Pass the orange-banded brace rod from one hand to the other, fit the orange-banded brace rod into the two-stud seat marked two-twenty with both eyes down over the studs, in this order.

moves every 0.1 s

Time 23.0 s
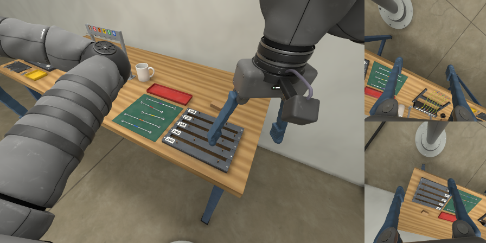C547 R531571304500600500400500495124e612528299 L377585328500600500401500512124e457544332

R500500500500500500460 L500500500500500500460
R500500502500501500460 L501501502500501500460
R500500504499503500460 L503503505500504500460
R499501508498507501500 L507507511500508500500
R498501513497512501460 L512512517500513500460
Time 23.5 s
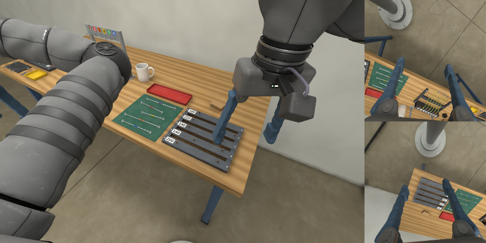C547 R531571305500600499400500498085e612528299 L377586329500600500401500515103e457544332

R497502518496516501460 L516516524500518500460
R497502523496520502460 L519520529500522500460
R496502525495522502474 L521522532500525500460
R496502526495523502500 L523522533500525500466
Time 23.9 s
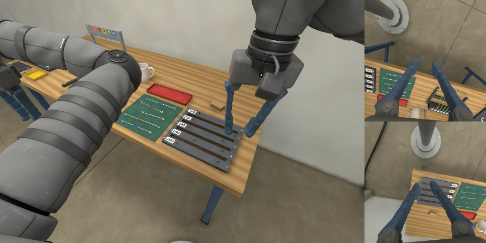C547 R530572311497600494402498518029e611530300 L383591338500600499407500537028e463548331

R496502526495524502500 L523522533500526500500
R496502527495524502500 L523523533501526500500
R496502527495524502500 L523523533501526500500
R496502527495524502500 L522523533501525500500
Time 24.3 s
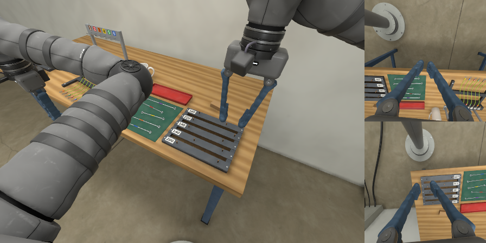C547 R528572320493599489410498544029e609532302 L390599349500600499422500562010e469553329

R496502527495523502500 L522523534500525500500
R496502527495523502500e494512507 L522523534500525500500
R496502527495523502500e494513507 L523523533500526500500
R495502527495524502500 L523522533501526500500
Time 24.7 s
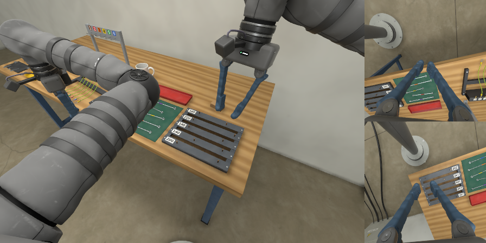C547 R527573329488598485424500565029e607536304 L397606360499600499442501582010e473558328

R495502527496524502500 L523522533501526499500
R495502527496524502500 L522522533501526500500
R496502527495524502500 L522523534501525500500
R496502527495524502500 L522523533501525500500
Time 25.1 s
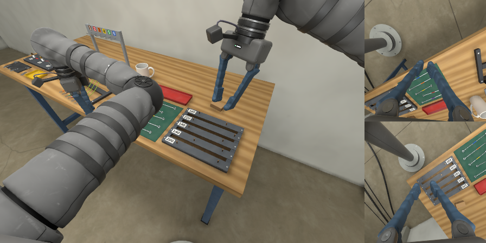C547 R525573337481597484445503583029e604539306 L404614370500600499469501595010e474562327

R496502527495524502500 L523523533501525500500
R495502527495523502500 L523523533501526500500
R496502527495523502500 L523523533501526500500
R496502528495523502500 L522522534501526499500
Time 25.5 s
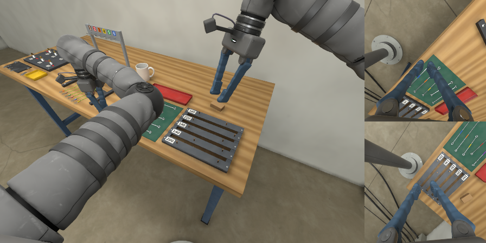C547 R524574346475595484468508595029e602541309 L411621381499600499497501600010e474565327

R496502528495524502500 L522522533501525499500
R495502527495524502500 L522523533501525500500
R496502527495524502500e491512506 L521522532501524500500
R496502527496524502500 L519520529501522500500
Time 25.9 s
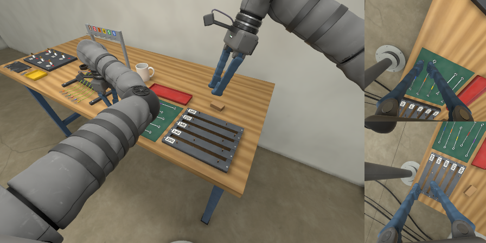C547 R523575355469594485494514599029e599544310 L419628392500600499525501597010e471568328

R496502526496522502500 L516516524501518500500
R496501524496520502500 L511511517501513500500
R497501519497516502500 L507506510501508500500
R498501513498511501500 L503503505
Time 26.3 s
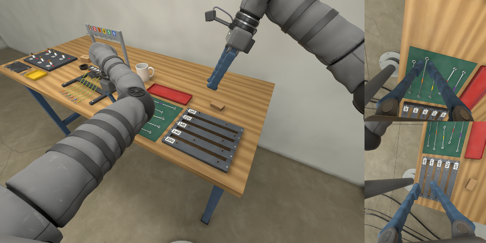C547 R521575363464593488517519597029e596546312 L423633399500600499542501591010e467570328

R499501507499507500500
hold
R500500502
R500500501
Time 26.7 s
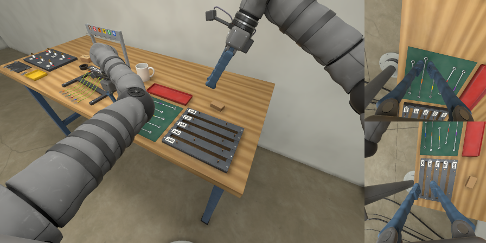C547 R521575365463592490523520595029e595547312 L423633399500600500543500590010e467570328

hold
hold
L500506500
L499514500
L498523500
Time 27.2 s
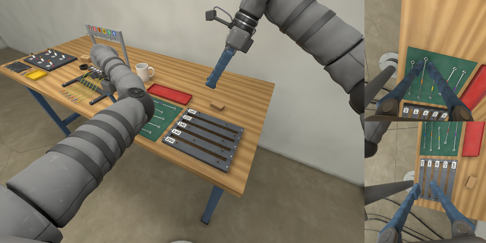C547 R521575365463592490523520595029e595547313 L423635399500600500543500590010e467571328

L497528500
L497527499
L498521500
L499514501
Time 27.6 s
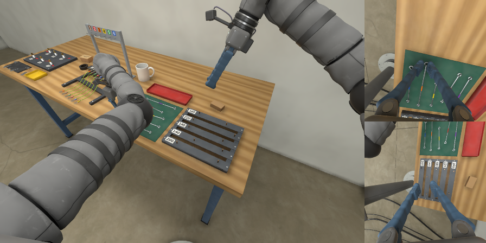C547 R521575365463592490523520595029e595547312 L422643399500600500543500590010e466575328

L501508502
L502505503
L502505504
L502505504
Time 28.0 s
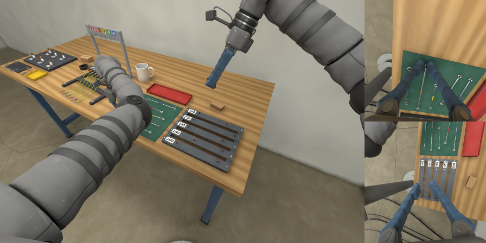C547 R521575365463592490523520595029e595547313 L422644400500600500543500590010e465576328

hold
L501503501
hold
hold
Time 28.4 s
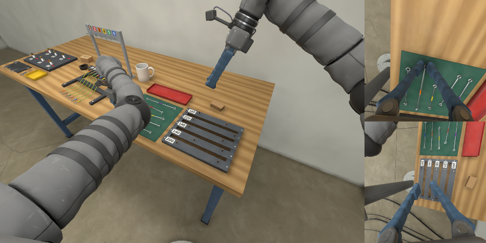C547 R521575365463592490523520595029e595547313 L423645401500600500543500590010e464576328

L500502500500500500495
L500502500500500500495
L500502500500500500495
hold
hold
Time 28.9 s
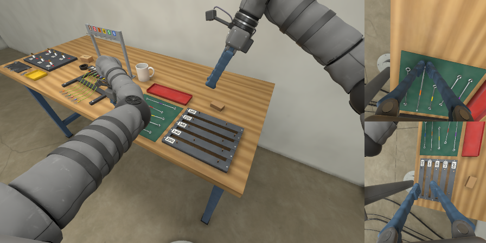C547 R521575365463592490523520595029e595547313 L423645401500600500543500590004e464576328

hold
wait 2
R499500502500502501500 L500497501
R499500505499504501500 L501492501
R498501510498508501500 L502482501501501499500
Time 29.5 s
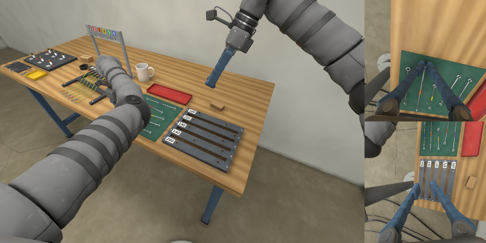C547 R521575366462592490525520595029e595547312 L423644401500600500543500591003e464576328

R498501516497513501500 L505473502502501497500
R497502522496518501500 L510470505504503494500e508479502
R496502526495522502500 L517471508507504491500
R496502527495524502500 L524474512510506487500
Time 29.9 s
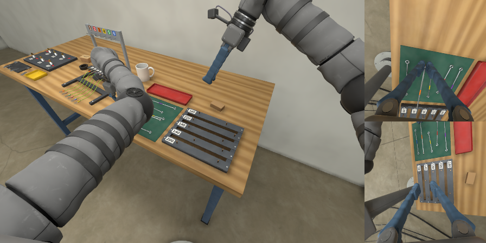C547 R520576373459591493543525587029e592548314 L427635403507600505545492589003e467570329

R496502529495525502500 L529477514512507484500
R496502529495525502500 L533480515513508482500
R495502529495525502500 L535481516514509481500
R496502529495524502500 L535481516515509481500
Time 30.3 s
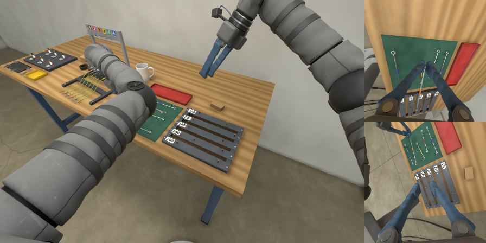C547 R518576382456590499564532570029e587549315 L437628408527595518549470582003e469565329

R496502529495524502500 L534480516515508481500
R495502529495524502500e481504506 L534481516515508481500
R493504528495523502500 L535481516515508481500
R486508524496520502500 L535480516515509481500
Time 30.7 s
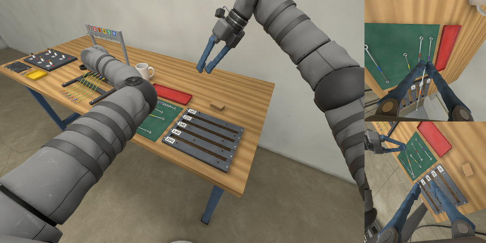C547 R516577391455589505579537549029e581549317 L448622413547583530548447570003e470563329

R479512521497515501500 L534480515514509481500
R469517516499510501500 L534480515514509480500
R461522512 L534480515515508480500
R456525509 L534479515515508480500
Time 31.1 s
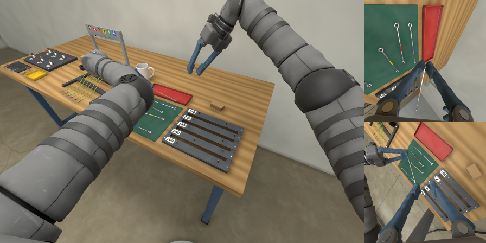C547 R506583396455589508583539539029e572551319 L459616418567565537541427555003e468561329

R454526508500501500500 L534480514515508481500
R456524507 L531481513514508482500
R461522506 L526483512512507484500
R471516504 L520487509509505488500
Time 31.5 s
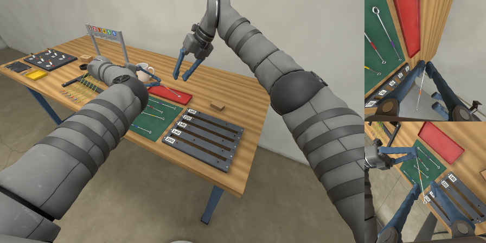C547 R493591398455589508584539538029e559553320 L469610422581545538530413540003e464563330

R480511503 L515491506506503492500
R489506502 L508495503504502495500
hold
L501499500501500499500
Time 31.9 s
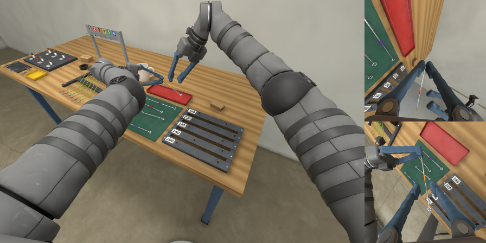C547 R489593399455589508584539538029e554553320 L472608424584539538525410535003e462563331

hold
R500500500
hold
R499503499
R498509496501499500500
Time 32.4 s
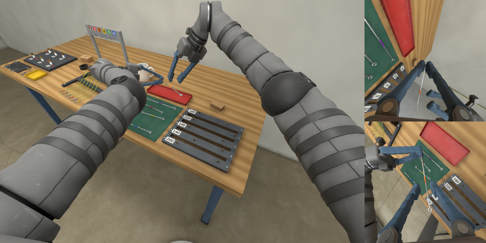C547 R489593399455589509584539538029e554554320 L472608423584539539525410535003e463563331

R496516493
R494522491
R494522491
R495518493
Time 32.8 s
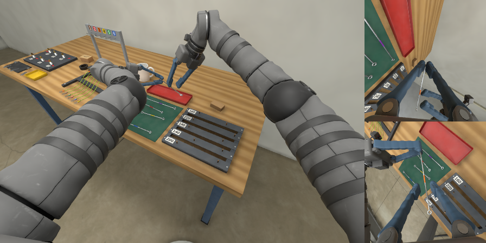C547 R487599396455589509583538539029e557560320 L472608423584539539525410535003e463563331

R497512495
hold
hold
hold
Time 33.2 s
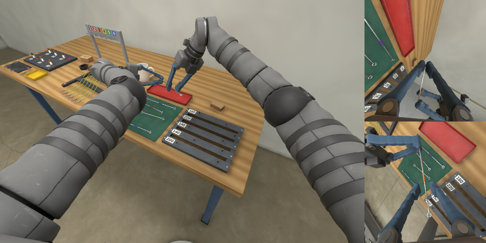C547 R486602395455589509583539539029e558562320 L472608423584539539525410535003e463563331

hold
R500500500500500500471
hold
hold
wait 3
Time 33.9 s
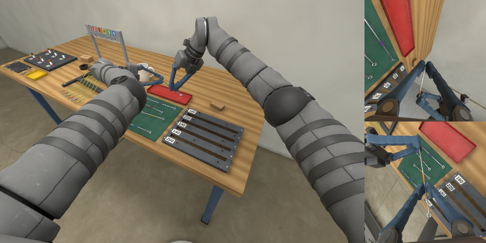C547 R486602395455589509583539539003e558562320 L472608423584539539525410535003e463563331

hold
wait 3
L500501500500500500528
hold
hold
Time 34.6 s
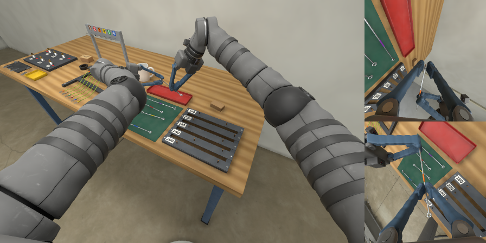C547 R486602395455589509583539539002e558562320 L472608423584539539525410535019e463563331

L500500500
hold
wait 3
L496498498
L490496496
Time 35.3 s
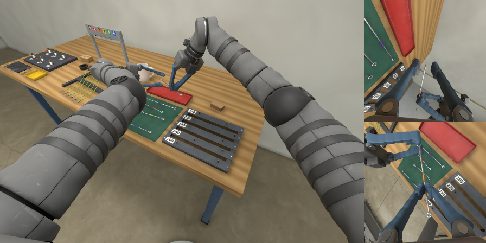C547 R486602395455589509583539539002e558562320 L472608423584539539525410535034e463563331

R504502498501499500500e505507499 L478492493
R509505496502497499500 L466489491
R520511491505494498500 L452487491
R531515486507490498500 L443487492
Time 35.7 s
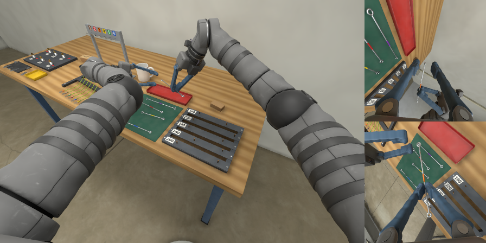C547 R489603394455589510583537543002e562565319 L463605421584539539525410535034e460563332

R542522480509487497500 L440489494
R551525476511484496500 L444492496
R555528474512482495500 L456495498
R557529473512481495500e563528474 L468496499
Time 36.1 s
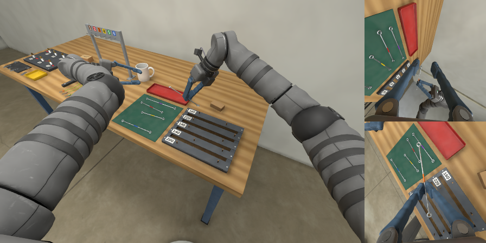C547 R504610388457589515576527559002e582574315 L445602419584539539525410535034e446563334

R558529473512481495500 L482498499
R558529473512482495500
R557529474512482495500
R555529474512482495500
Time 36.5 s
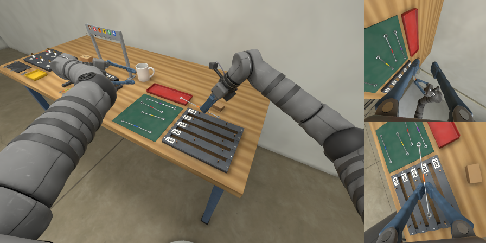C547 R522620379459589519563513576002e602582305 L440602419584539539525410535034e442563334

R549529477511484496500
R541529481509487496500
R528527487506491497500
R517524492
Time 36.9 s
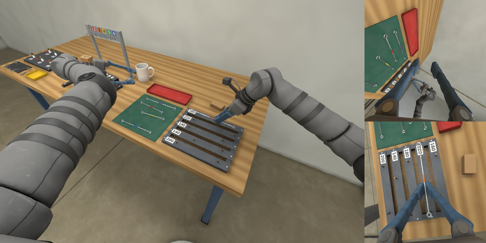C547 R537629373459588522551501586002e615587294 L440602419584539539525410535034e442563334

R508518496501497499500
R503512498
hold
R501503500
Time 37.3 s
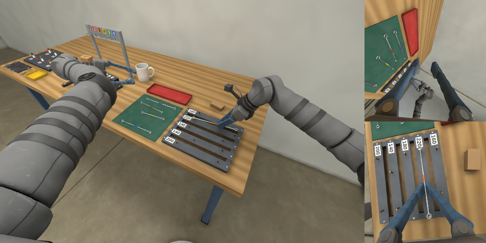C547 R539634372459589522548500588002e616588292 L440602419584539539525410535034e442563334

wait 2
R500500500
hold
R500499500
R500497500501500501500
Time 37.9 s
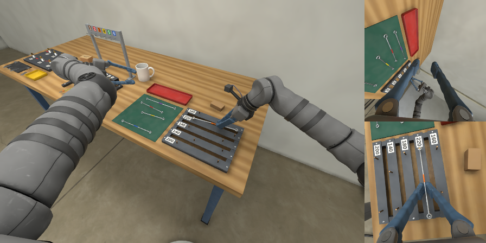C547 R539634372459589522548500588002e616589292 L440602419584539539525410535034e442563334

R500497500502501503500
R500500499504501507500e505515486
R500504499505501509500
R500506499505501509500
